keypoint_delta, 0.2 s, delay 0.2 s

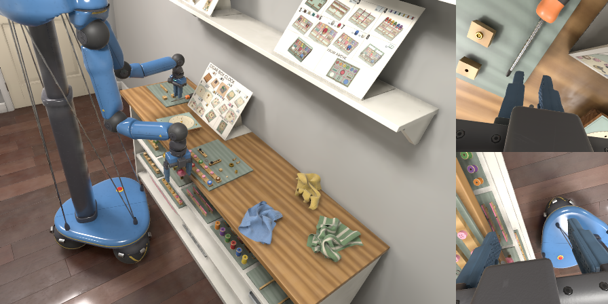R -122 958 1043, 0 100 0, -86 0 -52, 88. L -213 993 1807, 0 100 0, 82 0 -57, 22. Base. Camera 1862, 6 61 79, 100 -10 0

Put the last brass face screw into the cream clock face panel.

R500500500 L467506567504500510494499490 B500500500
